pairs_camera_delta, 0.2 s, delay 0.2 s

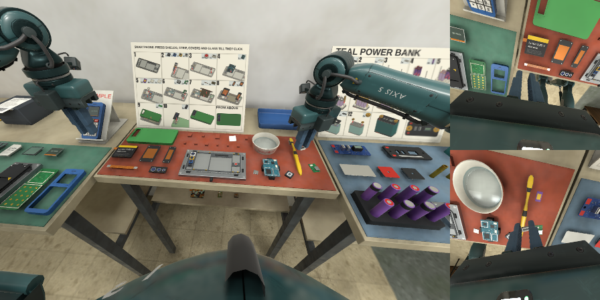R 228 -17 494, 0 73 68, 95 -21 23, 15. L -354 -55 432, 0 74 68, 100 6 -6, 13. Base. Camera 386, 0 -73 -68

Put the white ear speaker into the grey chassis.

R: position x=-106 y=+10 z=-10 rotation rx=-0.4 ry=+5.3 rz=+4.9 grip=-2 | L: position x=+0 y=+0 z=+0 | base forward=+0 left=+0 turn_left=+0.0
